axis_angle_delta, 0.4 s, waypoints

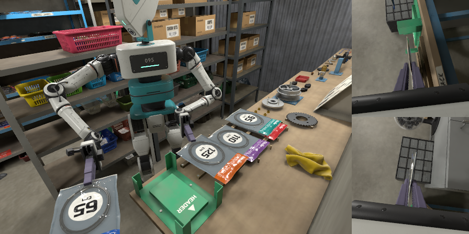R 703 -309 125, 100 7 1, 1 0 -100, 10. L 522 114 62, 100 -3 -3, -3 -1 -100, 10. Base. Camera 1199 -107 610, -85 19 -50, 25 97 -7

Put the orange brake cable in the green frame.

right position: 0.0 0.0 0.0; rotation: 0.01 -1.00 -0.09 0.2; gripper: 0.0
left position: 2.1 -3.5 7.1; rotation: 0.04 -1.00 -0.01 1.8; gripper: 0.0
base: 0.0 0.0 0.0
